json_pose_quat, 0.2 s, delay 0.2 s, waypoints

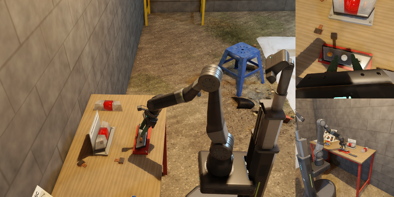R 504 -124 929, 47 14 -87, 28 -96 0, 39. Base. Camera 310 1115 2165, 9 -78 -62, -100 -8 -6
{"arm": {"position": [0.504, -0.124, 0.929], "rotation": [0.035, -0.957, -0.138, -0.252], "gripper": 0.039}, "base": [0.000, 0.000, 0.000]}

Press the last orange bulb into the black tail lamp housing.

{"arm": {"position": [0.495, -0.143, 0.949], "rotation": [0.023, -0.962, -0.094, -0.254]}}
